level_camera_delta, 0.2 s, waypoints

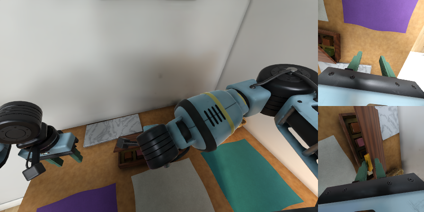R -28 405 224, -12 86 49, -18 -50 85, 22. L -306 405 162, -1 100 1, -98 0 -22, 51. Base. Head -6 43. Camera 528, 0 68 73, 100 0 0

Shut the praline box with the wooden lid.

R502514491504500501503 L500500500 B500500500 E499500
